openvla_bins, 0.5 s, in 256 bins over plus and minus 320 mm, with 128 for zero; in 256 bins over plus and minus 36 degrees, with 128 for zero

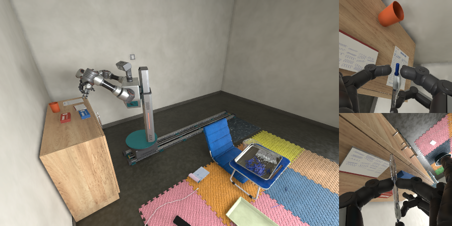R -952 -243 1697, 29 96 -4, 95 -29 -14, 1, tips 0 -11 129, 23 78 145, 0 7 131, -23 78 145. L -969 -241 1600, -84 52 12, -52 -85 6, 12, tips 0 16 129, 23 -90 138, 0 -13 131, -23 -94 136. Base. Camera 1501, -2 -89 -46

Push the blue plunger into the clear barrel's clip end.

128 128 128 128 128 128 0 128 128 128 128 128 128 128 128 128 128 128 128 127 129 123 128 128 128 27 128 128 128 128 125 125 128 128 128 128 126 127 128 128 128
